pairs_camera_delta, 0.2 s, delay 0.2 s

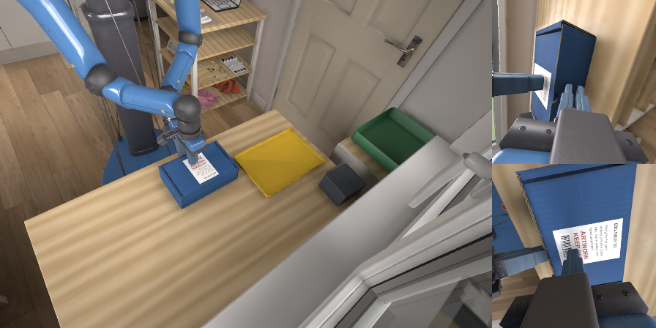R -183 -13 920, -9 65 76, 63 63 -46, 0. L -231 -34 982, 27 96 1, -46 11 88, 9. Base. Camera 834, 14 -59 -79

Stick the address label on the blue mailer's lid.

R: position x=+71 y=+40 z=-21 rotation rx=+0.2 ry=-0.1 rz=+0.1 | L: position x=+1 y=+1 z=+0 rotation rx=+0.0 ry=+0.0 rz=+0.1 grip=+1 | base forward=+0 left=+0 turn_left=+0.0
